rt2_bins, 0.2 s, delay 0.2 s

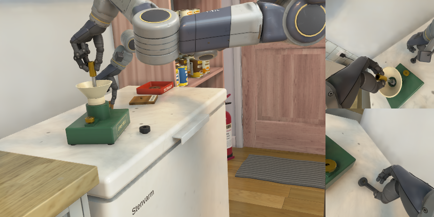R 666 -181 902, 0 -1 -100, 100 7 0, 27, tips 15 26 124, 23 68 125, 6 68 126, -10 40 66, -22 39 60. L 623 23 1062, 0 0 -100, -97 23 0, 12, tips 15 -32 124, 23 -58 125, 6 -59 125, -10 -42 56, -22 -42 51. Base. Camera 240 1001 1208, 18 -95 -27, -98 -16 -8

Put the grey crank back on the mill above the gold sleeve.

0 127 128 116 129 128 126 182 128 128 128 128 128 128 128 128 128 128 128 128 128 128 128 128 128 107 128 128 128 254 128 128 128 128 128 128 128 128 128 128 128 128 128 128 128 128 128 128
